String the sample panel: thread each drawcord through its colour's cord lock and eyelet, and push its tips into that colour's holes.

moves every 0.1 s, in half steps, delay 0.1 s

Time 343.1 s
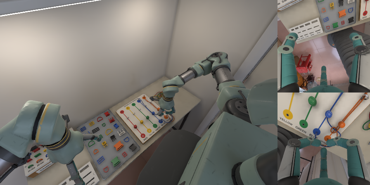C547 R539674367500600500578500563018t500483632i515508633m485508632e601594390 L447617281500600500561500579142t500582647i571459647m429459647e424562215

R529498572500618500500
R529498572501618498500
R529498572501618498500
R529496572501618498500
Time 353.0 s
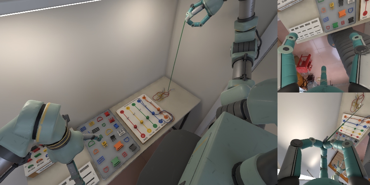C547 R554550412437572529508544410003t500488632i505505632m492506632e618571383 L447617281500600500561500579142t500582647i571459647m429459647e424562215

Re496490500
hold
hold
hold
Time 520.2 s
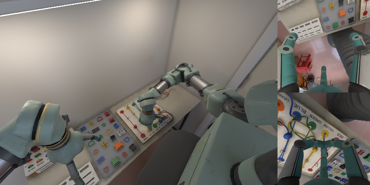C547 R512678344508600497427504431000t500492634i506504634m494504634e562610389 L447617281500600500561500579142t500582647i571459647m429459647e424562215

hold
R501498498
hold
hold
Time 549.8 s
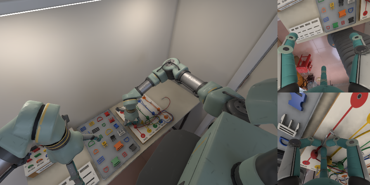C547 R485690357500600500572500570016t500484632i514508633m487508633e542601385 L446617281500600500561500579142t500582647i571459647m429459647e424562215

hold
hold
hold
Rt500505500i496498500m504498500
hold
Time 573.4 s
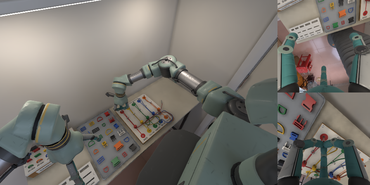C547 R466680378493600502571504571000t500491633i508504632m495503634e536595383 L447617281500600500561500579142t500582647i571459647m429459647e424562215

hold
hold
hold
hold
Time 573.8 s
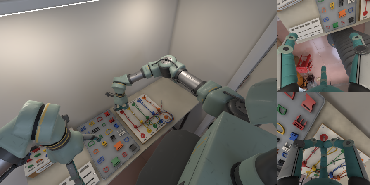C547 R466680379493600502571504571000t500491633i508504632m495503634e536595383 L447617281500600500561500579142t500582647i571459647m429459647e424562215

hold
hold
hold
R503498499
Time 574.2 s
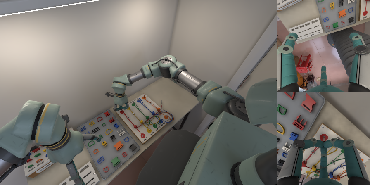C547 R466680379493600502571504571000t500491633i508504632m495503634e536595383 L447617281500600500561500579142t500582647i571459647m429459647e424562215

R503500499
R503502499
R503502499
R503502497
hold
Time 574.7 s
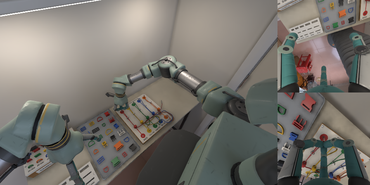C547 R466680379493600502571504571000t500491633i508504632m495503634e536596383 L447617281500600500561500579142t500582647i571459647m429459647e424562215

R503500497
R503500499
hold
R503500499
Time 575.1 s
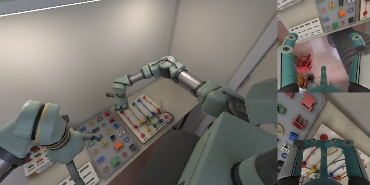C547 R466681378493600502571504571000t500491633i508504632m495503634e536596383 L447617281500600500561500579142t500582647i571459647m429459647e424562215

hold
hold
hold
hold
hold
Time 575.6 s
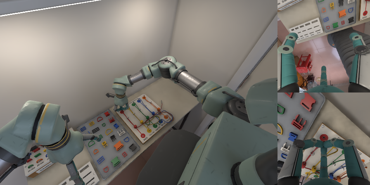C547 R466681378493600502571504571000t500491633i508504632m495503634e536596383 L447617281500600500561500579142t500582647i571459647m429459647e424562215

R503492499
R501488498501500498500
R495486498500500496500
R486488496497500492500
R483494494496500489500
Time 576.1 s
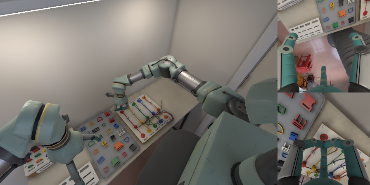C547 R466680378494600502571503571000t500491633i508504632m495503634e535595382 L447617281500600500561500579142t500582647i571459647m429459647e424562215

R481498494498500490500
R487504494499500493500
R497508497
R511506494
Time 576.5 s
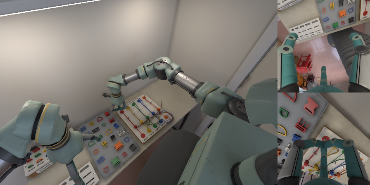C547 R462680377500600500571500571000t500491633i508504632m495503634e529595379 L446617281500600500561500579142t500582647i571459647m429459647e424562215

R520502489
R524502486
R524506485
R523512484
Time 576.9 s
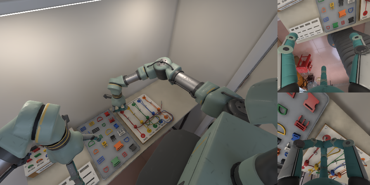C547 R465681376500600500571500571000t500491633i508504632m495503634e531596380 L447617281500600500561500579142t500582647i571459647m429459647e424562215

R523516484
R521520487
R520520489
R518522490
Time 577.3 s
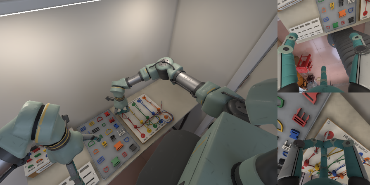C547 R468684374500600500571500571000t500491633i507504632m495503634e533597381 L446617281500600500561500579142t500582647i571459647m429459647e424562215

R513522491
R510520493t500504497i497499498m506496496
R507516494t500503498i498499499m504497497
R504514495
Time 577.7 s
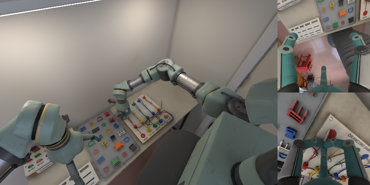C547 R471689372500600500571500571000t500491633i508504632m495503634e534600381 L447617281500600500561500579142t500582647i571459647m429459647e424562215

R503510497
R503506499
hold
Rm505497497
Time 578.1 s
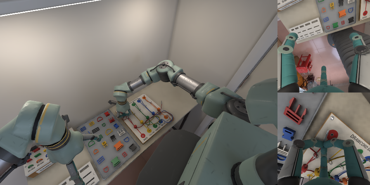C547 R471691372500600500571500571000t500491633i508504632m495503634e534601381 L447617281500600500561500579142t500582647i571459647m429459647e424562215

Ri497499498m505496496
Rt500504497i497498498m506496496
hold
R503498499t500501498i499500499m502498497
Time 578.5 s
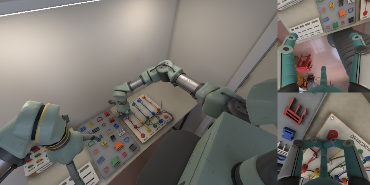C547 R471691372500600500571500571000t500491633i508504632m495503634e534601381 L447617281500600500561500579142t500582647i571459647m429459647e424562215

R503496499t500496499i503502500m496502498
Rt500493500i506504501m491504499
Rt500493500m491505500
Rt500496500
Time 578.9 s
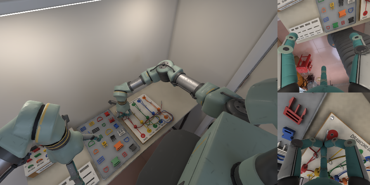C547 R471691372500600500571500571009t500486633i511506632m490505632e534601381 L446617281500600500561500579142t500582647i571459647m429459647e424562215

hold
R501496498
hold
hold
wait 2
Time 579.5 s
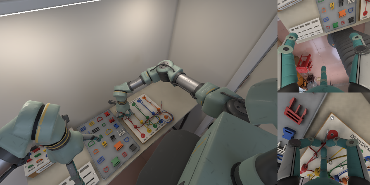C547 R471691372500600500571500571016t500484632i514508633m486508633e534601381 L447617281500600500561500579142t500582647i571459647m429459647e424562215

R502498501
hold
R500500500
R501502498
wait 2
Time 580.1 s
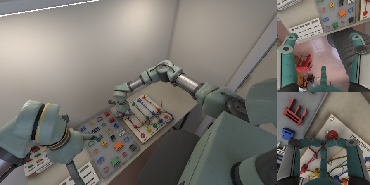C547 R471691372500600500571500571016t500484632i513508633m486508633e534601381 L447617281500600500561500579142t500582647i571459647m429459647e424562215

Rt500504500i497498500m504498500
Rt500505500i496497500
Rt500505500m504498500
Rt500504500i496498500m504497500
Rt500504500i496498500m504497500
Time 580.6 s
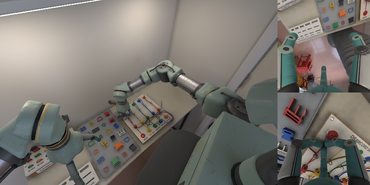C547 R471691372500600500571500571007t500489632i510506632m489506632e534601381 L447617281500600500561500579142t500582647i571459647m429459647e424562215

Rt500504500i496498500m504498500
Rt500499500i501500500m504498500
Rt500499500m504498500
Rm505497500
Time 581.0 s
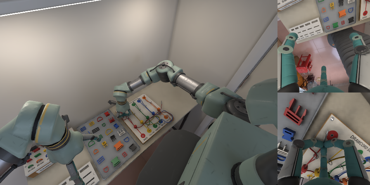C547 R471691372500600500571500571002t500490633i508505633m493504633e534601381 L447617281500600500561500579142t500582647i571459647m429459647e424562215

hold
Rm505497500
Rt500501499i498499499m502499498
Rt500504498i495498497m504498496
Rt500505497m505497495
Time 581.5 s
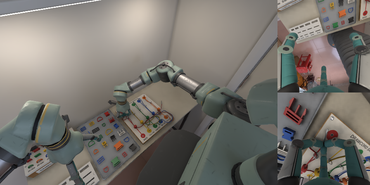C547 R471691372500600500571500571002t500489633i510505633m496502633e534601381 L447617281500600500561500579142t500582647i571459647m429459647e424562215

Ri495498497m505497496
hold
hold
R502496501
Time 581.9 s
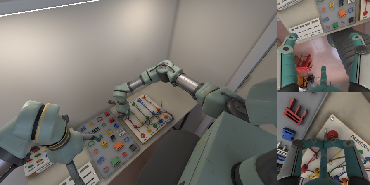C547 R471691372500600500571500571000t500490632i507504632m496503633e534601381 L447617281500600500561500579142t500582647i571459647m429459647e424562215

R502494501
R502488501
R503482499
R503468499
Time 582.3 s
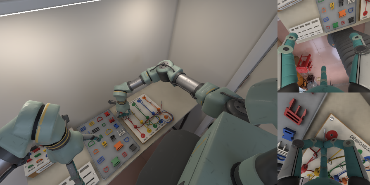C547 R471690372500600500571500571000t500490633i507504632m496503633e534601381 L446617281500600500561500579142t500582647i571459647m429459647e424562215

R503454499
R498448505501500503500
R492450512502500505500
R487464520502500510500
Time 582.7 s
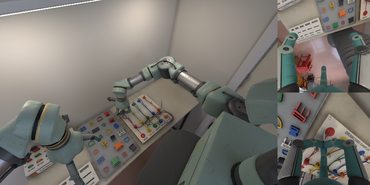C547 R470683373499600500571500571000t500490633i508504632m496503633e535596382 L447617281500600500561500579142t500582647i571459647m429459647e424562215

R483474523502500510500
R488488517503500508500
hold
R500496500
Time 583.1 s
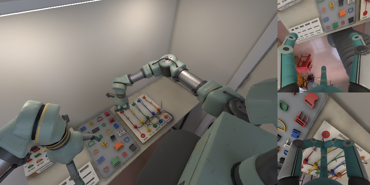C547 R467679376494600502571503571000t500490633i508504632m496503633e537594383 L447617281500600500561500579142t500582647i571459647m429459647e424562215

hold
hold
R503498499
hold
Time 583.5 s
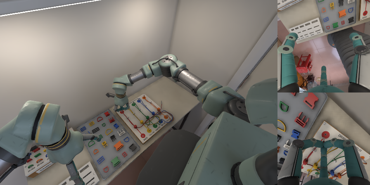C547 R467679376494600502571503571000t500490633i508504632m496503633e537594383 L447617281500600500561500579142t500582647i571459647m429459647e424562215

hold
hold
hold
hold
